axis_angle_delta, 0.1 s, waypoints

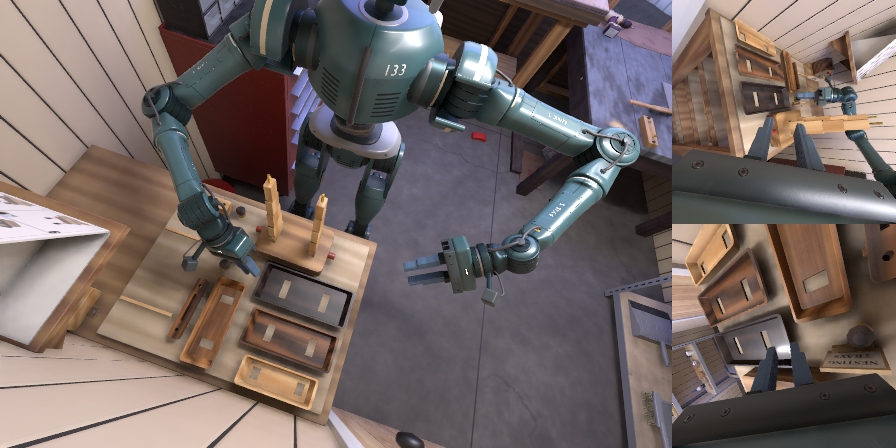R 511 -117 82, 17 49 -85, -8 -86 -51, 19. L 437 235 220, 34 -81 -48, -38 -59 72, 29. Base. Camera 682 63 828, -44 -2 -90, -30 95 12

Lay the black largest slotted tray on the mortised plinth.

right position: 0.1 0.1 -1.0; rotation: -0.30 -0.53 0.79 4.2; gripper: 1.8
left position: 0.1 0.2 0.3; rotation: 0.42 -0.64 -0.65 1.8
base: 0.0 0.0 0.0
